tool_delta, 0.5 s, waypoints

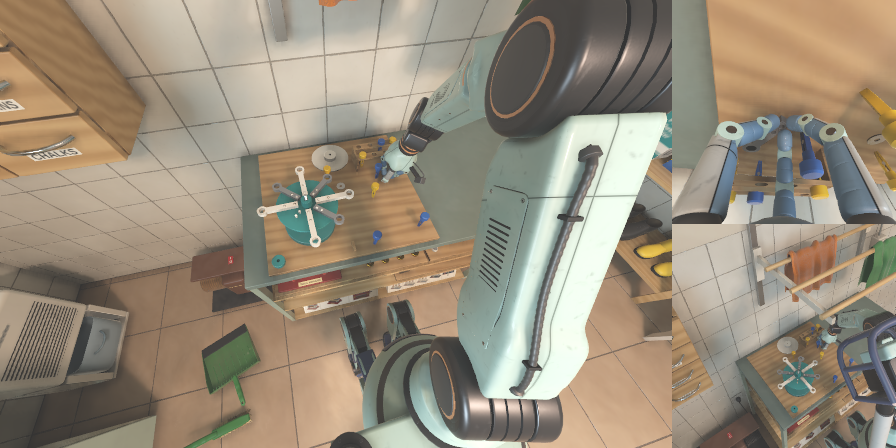R 171 566 513, -17 96 21, -99 -16 -3, 10, tips 0 -15 147, 10 6 147, -10 7 147. Base. Camera 596, 0 87 50, 100 0 0

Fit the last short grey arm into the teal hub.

R511494494500500500490t500506497i496497498m505494497 B500500500
